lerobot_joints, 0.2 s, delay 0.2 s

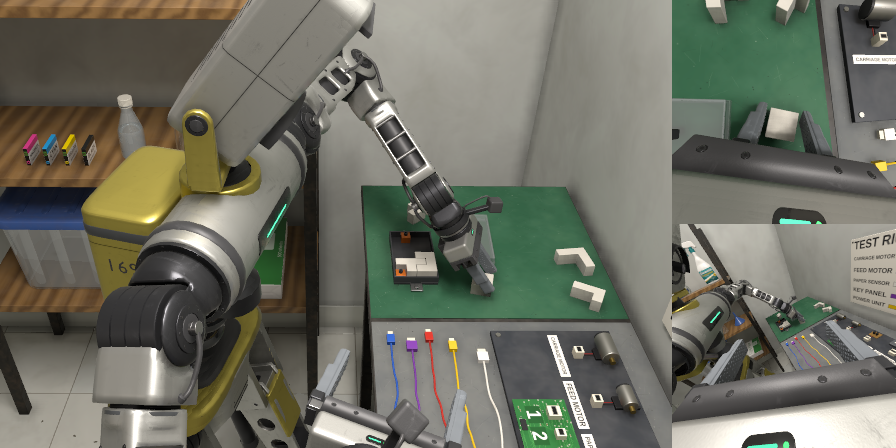R joints 16 48 23 118 -46 89 -31, 319 -226 342, 4 98 -17, 99 -6 -12, 110. L joints 30 86 -66 122 -152 40 67, 399 368 2, 59 1 -81, 1 -100 0, 47. Torso joints 437. Base. Camera 375 -684 880, -21 77 -60, 96 26 1
{"right_j1.pos": 16.0, "right_j2.pos": 48.4, "right_j3.pos": 23.2, "right_j4.pos": 118.0, "right_j5.pos": -45.9, "right_j6.pos": 89.3, "right_j7.pos": -30.9, "right_grip.pos": 100, "left_j1.pos": 30.0, "left_j2.pos": 86.3, "left_j3.pos": -66.0, "left_j4.pos": 122.4, "left_j5.pos": -151.6, "left_j6.pos": 40.3, "left_j7.pos": 66.5, "left_grip.pos": 43, "t1.pos": 437.2, "forward.pos": 0.0, "left.pos": 0.0, "turn_left.pos": 0.0}

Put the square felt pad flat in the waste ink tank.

{"right_j1.pos": 16.0, "right_j2.pos": 48.4, "right_j3.pos": 23.2, "right_j4.pos": 118.0, "right_j5.pos": -45.9, "right_j6.pos": 89.3, "right_j7.pos": -30.9, "right_grip.pos": 100, "left_j1.pos": 30.3, "left_j2.pos": 86.8, "left_j3.pos": -65.7, "left_j4.pos": 122.9, "left_j5.pos": -150.8, "left_j6.pos": 40.6, "left_j7.pos": 66.1, "left_grip.pos": 25, "t1.pos": 437.2, "forward.pos": -0.1, "left.pos": 0.0, "turn_left.pos": 0.0}
